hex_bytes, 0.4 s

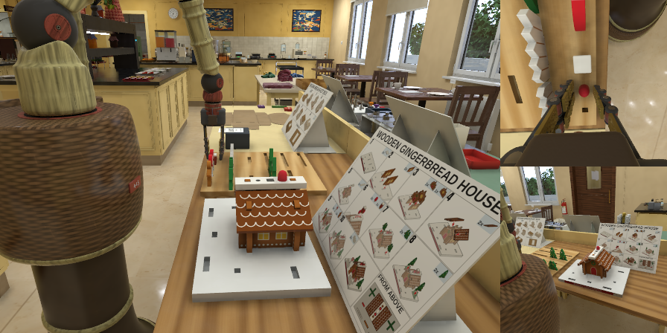R -138 404 1212, 0 100 0, -100 0 -3, 37. Base. Camera 445, 0 35 94, 100 -1 0

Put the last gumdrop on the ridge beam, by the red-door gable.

7FE80280181580C801E92800800800
